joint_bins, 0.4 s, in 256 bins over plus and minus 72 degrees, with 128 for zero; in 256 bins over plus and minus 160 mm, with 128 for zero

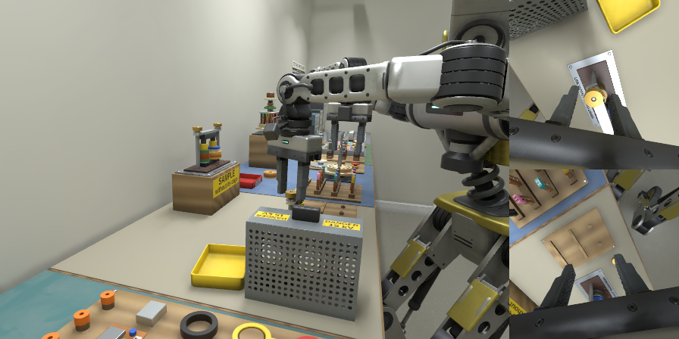R joints 106 47 -85 134 -70 94 -135, 285 -140 195, 0 0 -100, -68 73 0, 58. L joints 101 16 -100 75 102 -85 -95, 509 55 136, 0 -1 -100, 46 -89 1, 44. Torso joints 319. Base. Camera 739 704 335, -22 -95 -22, -98 22 2

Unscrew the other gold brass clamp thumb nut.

128 128 128 128 129 128 128 135 128 128 128 127 128 127 80 10 127 128 128 128
